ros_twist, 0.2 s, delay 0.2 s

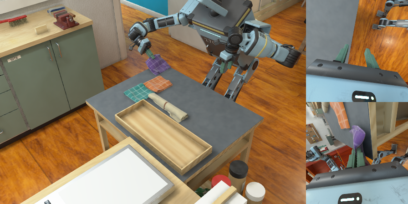R 522 -183 910, 0 84 -54, 0 -54 -84, 4. L 432 330 1011, -1 -17 -99, -100 1 1, 49. Base. Camera 1586 1162 1890, -48 -62 -62, -76 65 -6

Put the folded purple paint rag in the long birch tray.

right_twist: {linear: {x: 0.007, y: 0.031, z: 0.061}, angular: {x: -0.46, y: 0.01, z: 0.00}}
right_gripper: {position: 0.005}
left_twist: {linear: {x: 0.000, y: 0.000, z: 0.000}, angular: {x: 0.00, y: 0.00, z: 0.00}}
left_gripper: {position: 0.049}
cmd_vel: {linear: {x: 0.000, y: 0.000}, angular: {z: 0.00}}
